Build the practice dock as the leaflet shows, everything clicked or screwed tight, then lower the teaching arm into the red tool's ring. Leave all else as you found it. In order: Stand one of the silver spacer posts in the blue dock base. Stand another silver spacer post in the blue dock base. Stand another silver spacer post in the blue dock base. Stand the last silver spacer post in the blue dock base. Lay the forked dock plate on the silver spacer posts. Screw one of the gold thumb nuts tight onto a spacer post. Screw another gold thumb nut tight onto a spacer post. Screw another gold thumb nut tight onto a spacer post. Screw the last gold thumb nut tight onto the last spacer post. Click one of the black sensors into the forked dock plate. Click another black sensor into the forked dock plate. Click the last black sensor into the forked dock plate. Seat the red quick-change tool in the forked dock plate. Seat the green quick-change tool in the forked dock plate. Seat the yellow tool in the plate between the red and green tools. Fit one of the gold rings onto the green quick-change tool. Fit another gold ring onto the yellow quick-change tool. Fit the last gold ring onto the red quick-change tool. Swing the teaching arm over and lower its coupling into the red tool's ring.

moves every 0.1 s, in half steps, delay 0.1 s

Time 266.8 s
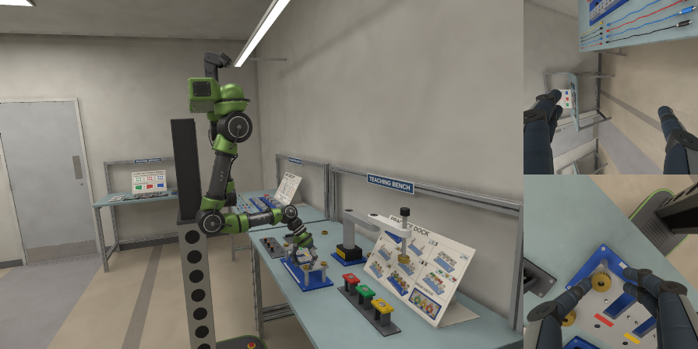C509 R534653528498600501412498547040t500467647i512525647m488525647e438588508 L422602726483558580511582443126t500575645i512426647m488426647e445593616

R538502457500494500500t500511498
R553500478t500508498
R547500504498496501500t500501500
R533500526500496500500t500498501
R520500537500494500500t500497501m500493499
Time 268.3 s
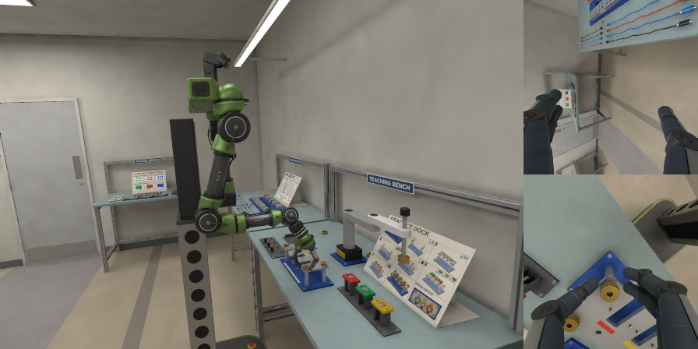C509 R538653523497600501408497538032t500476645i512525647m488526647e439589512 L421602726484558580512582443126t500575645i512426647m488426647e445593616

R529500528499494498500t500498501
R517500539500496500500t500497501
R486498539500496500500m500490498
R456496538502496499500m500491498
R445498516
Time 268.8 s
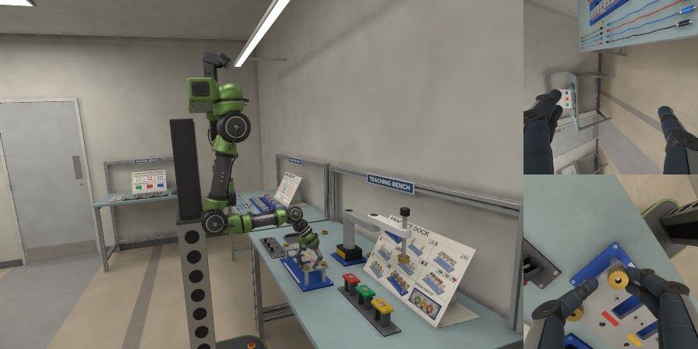C509 R539653529497600501406497535034t500474646i512526647m488524646e442589510 L422601726483558580511582443126t500575645i512426647m488426647e445593616

R454498490500494500500m500501500
R469500468
R481502458499496503500t500506499
R511502456501496502500t500510498
R543502463500496500500t500511498
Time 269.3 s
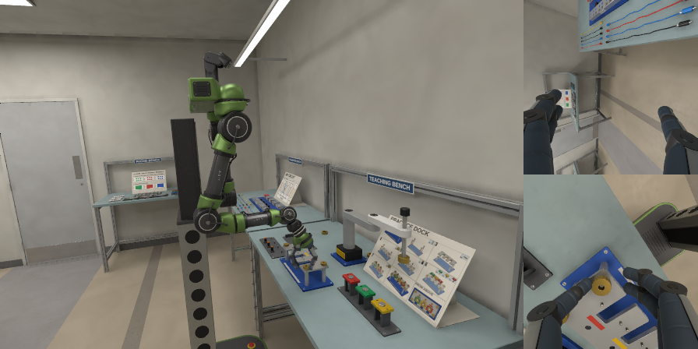C509 R534653526497600501405497531037t500471646i512525647m488525646e435587510 L422602726483558580511582443126t500575645i512426647m488426647e445593616

R554500487500496500500t500508498
R544500511500496500500t500501500
R529500531500494500500t500498501
R515500540t500497501m500494499
R480498538499496498500m500491499
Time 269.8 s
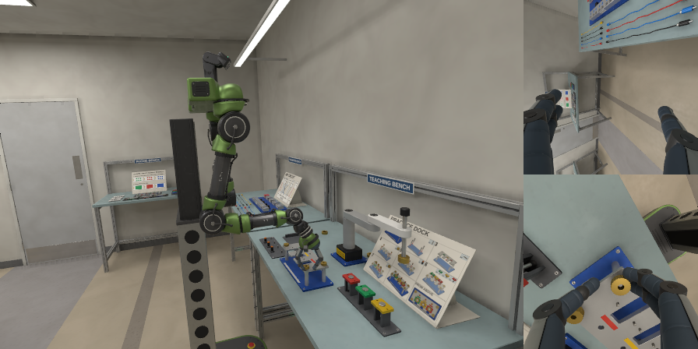C509 R541654526497600500404497528036t500475645i512526647m488531647e442589512 L421602726484558580511582443126t500575645i512426647m488426647e445593616

R452496533501496497500m500490499
R446496520503496498500
R455498502503492501500t500509498m500498499
R468498485503492501500t500517497m500502500
R482500471501492502500t500516497
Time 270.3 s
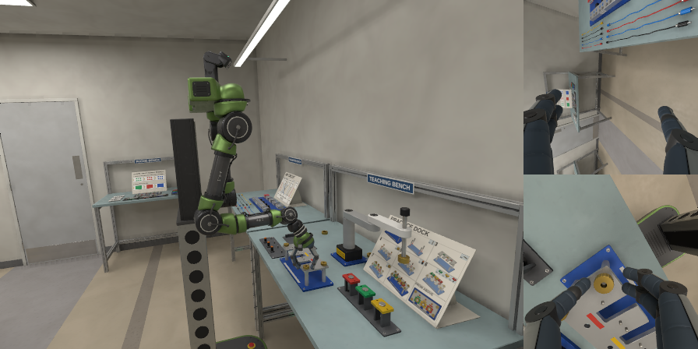C509 R534653528498600500403498525039t500467646i512525647m488523646e436587509 L422601726483558580511582443126t500575645i512426647m488426647e445593616

R517500464501494502500
R546502468501494502500t500514497
R554502490500494500500t500511498
R541502513500494500500t500501500
R524500532t500495502
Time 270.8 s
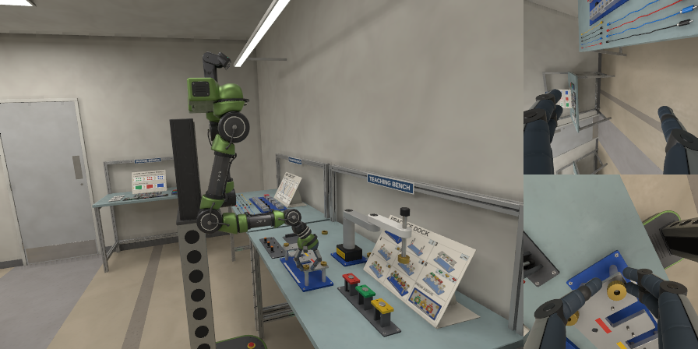C509 R540654524497600500402497521030t500480644i512525647m488531647e440589513 L421601726484558580512582443126t500575645i512426647m488426647e445593616

R511498541502496499500m500493499
R479498536502496499500t500496501m500491499
R447496529502496499500t500497500m500490498
R444498507500496500500m500495499
R456498482500494500500m500500499
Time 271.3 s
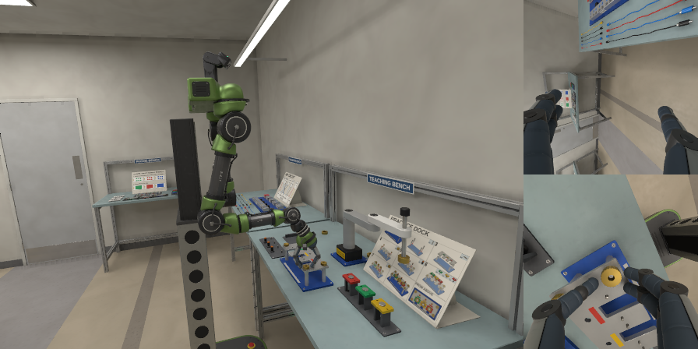C509 R536653530497600500402497518035t500472646i512525647m488523646e437588509 L422602726483558580511582443126t500575645i512426647m488426647e445593616

R476500465m500502501
R486502459500496500500t500506499
R507504478t500510499
R527502504t500511499
R530502516t500510499
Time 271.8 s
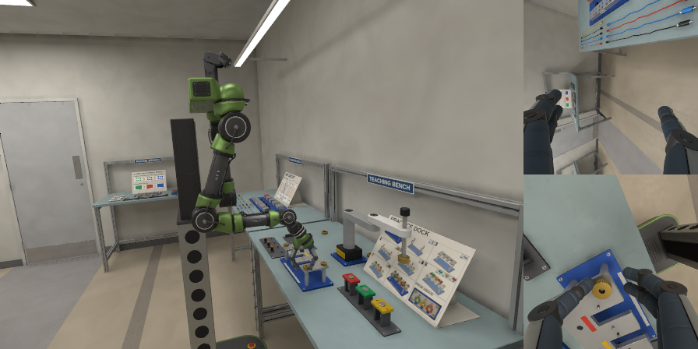C509 R535653526498600500401498515036t500472646i512525647m488525647e435587512 L422602726483558580511582443126t500575645i512426647m488426647e445593616

R522502514t500507499
R510500508t500504499
Rt500502499
Rt500499500
Rt500496501
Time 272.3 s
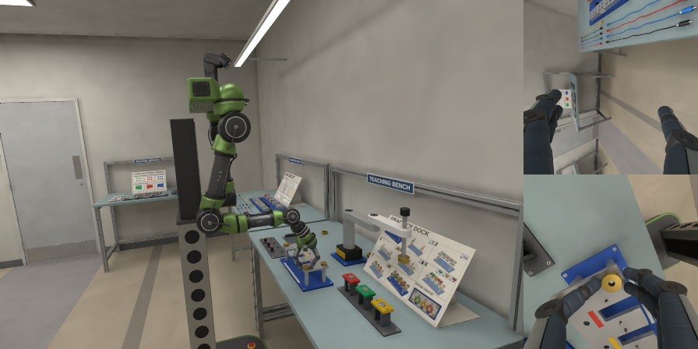C509 R538654528498600500401498515029t500478645i512525647m488525647e438588511 L422602726483558580511582443126t500575645i512426647m488426647e445593616

R499500498t500504501i500491500m500490500
Rt500504501i500489500m500489500
Rt500505500i500494500m500493500
Rt500500499i500498499m500498499
Rt500514494i500490496m500489495
Rt500526488i500481492m500480491
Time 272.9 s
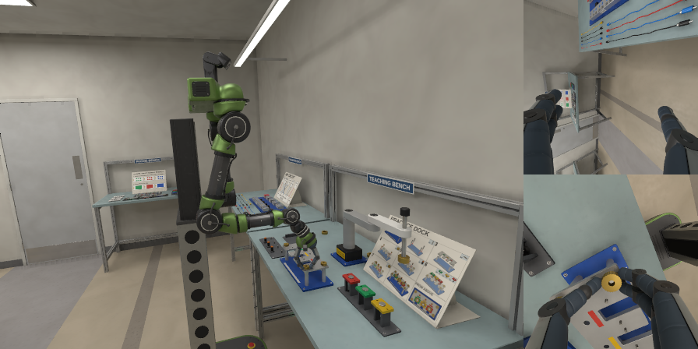C509 R538654528498600500401498515022t500479646i512518647m488518647e438588511 L421602726483558580511582443126t500575645i512426647m488426647e445593616

Rt500534481i500474488m500473487
hold
hold
Rt500531483m500473487
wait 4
R497498499500512500500
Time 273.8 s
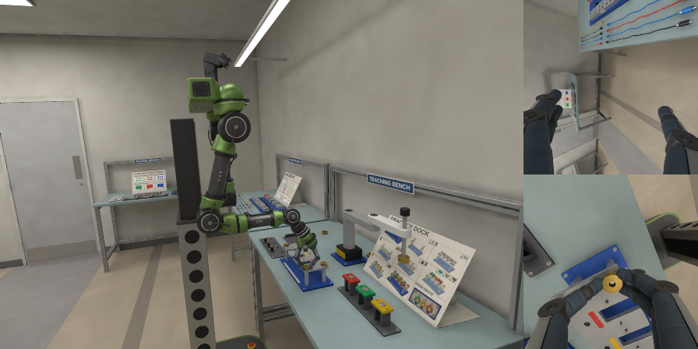C509 R538654528497600500401497516017t500483644i512516646m488517646e438588511 L422602726483558580511582443126t500575645i512426647m488426647e445593616

R497498499500536500500
R497498499500560500500
R497498499500576500500
R497498499499584498500
R497498499499586498500
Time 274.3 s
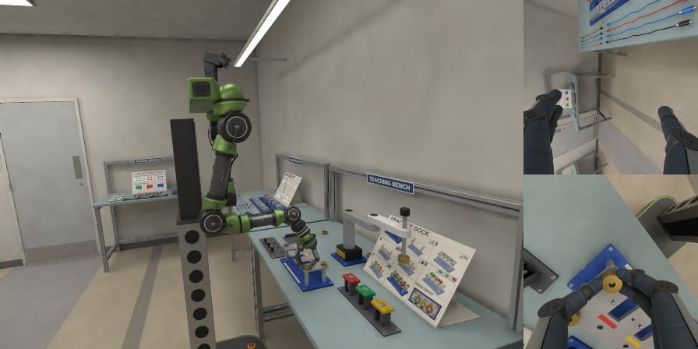C509 R538654527497600502413497550016t500483644i512515646m488517646e442589510 L422601726483558580511582443126t500575645i512426647m488426647e445593616

R497498499499586498500
R499498498499586498500
R499498498498586501500
R499498498498586501500
R499498498498586501500
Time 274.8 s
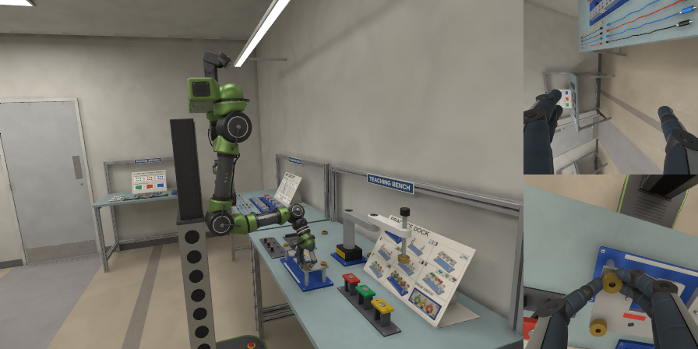C509 R537654527498600502454497589016t500483644i512514646m488518646e450591511 L422602726483558580511582443126t500575645i512426647m488426647e445593616

R500498500499586498500i500478489m500470486
R504498502499586498500t500530484i500481491
R506498501500586500500i500483492m500467485
R507498500500572500500
R509498499500546500500i500488494m500466484
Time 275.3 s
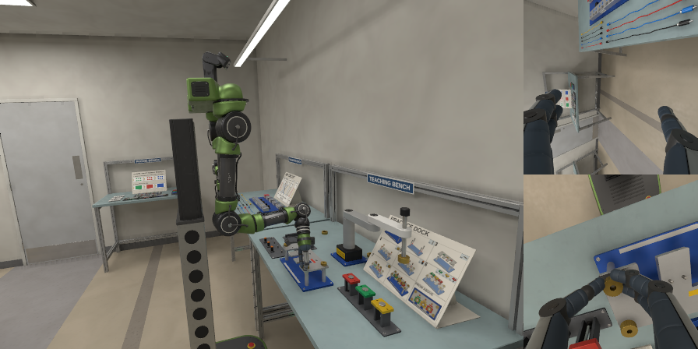C509 R536654527500600503509497600011t500485644i512507644m488520647e457593514 L421602726484558580512582443126t500575645i512426647m488426647e445593616

hold
Rt500528485i500491495m500465483
hold
R512498499497504499500
Rt500527486i500492496
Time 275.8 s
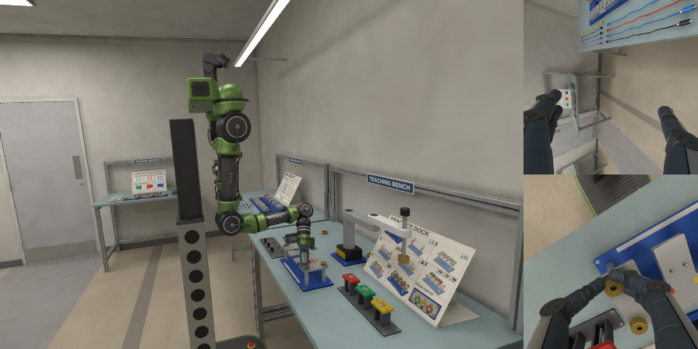C509 R536654527500600503518497598011t500485643i512506643m488521647e458593515 L421602726484558580512582443126t500575645i512426647m488426647e445593616

hold
hold
R506500498t500521490i500495497m500472488
R499500498t500507497i500498499m500490497
Rt500499500i500501500m500501500
R500496500t500498500i500502500m500502500
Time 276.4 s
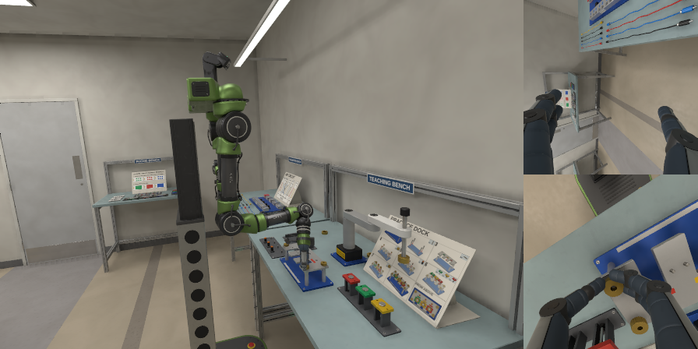C509 R536654527501600502519498598013t500484644i512507644m488522647e458593514 L421602726483558580512582443126t500575645i512426647m488426647e445593616

R502478499502500499500t500497500i500503500m500503500
R506460501502498496500t500496500i500504500m500503500
R511456509503492493500t500494501i500513502
R511464524502484489500t500496501i500515502m500499499
R500466556504470488500t500497501i500511502
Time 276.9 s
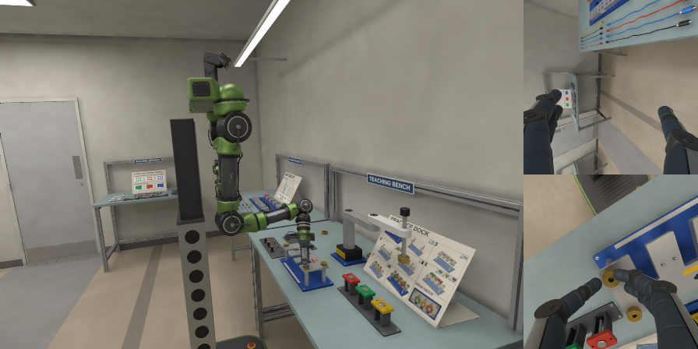C509 R537648529503600503516496599027t500478645i512518645m488525647e457593514 L422602726483558580511582443126t500575645i512426647m488426647e445593616

R482462587505458487500i500505501
R466460613505448489500m500499500
R457464624504442492500m500499500
R451474630505440497500
R450482632504438499500
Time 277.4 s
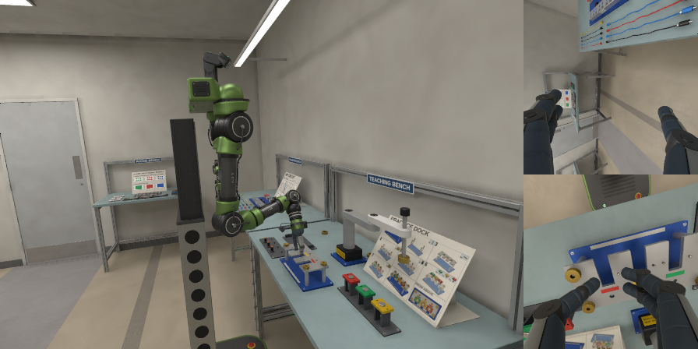C509 R532641550509599507482494598029t500477645i512523646m488523646e457592509 L421602726483558580511582443126t500575645i512426647m488426647e445593616

R447492631502440503500
R444498631499440506500
R441504630497442507500
R440510631496444508500
R437516631494448509500
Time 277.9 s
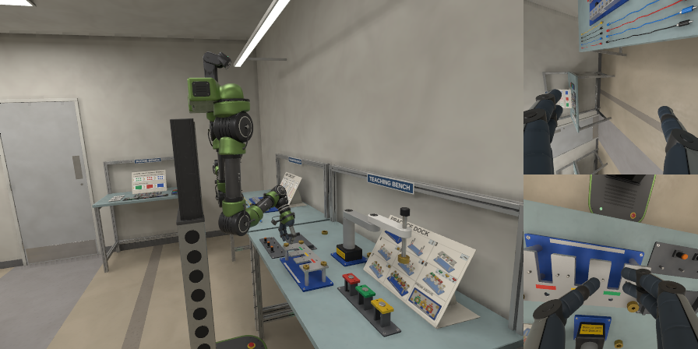C509 R521641576503600508445495583029t500477645i512523646m488523646e465593513 L422602726483558580511582443126t500575645i512426647m488426647e445593616

R437520631492452510500
R440526628493454507500
R447532628495458506500
R453542627498462504500
R457554621501468504500
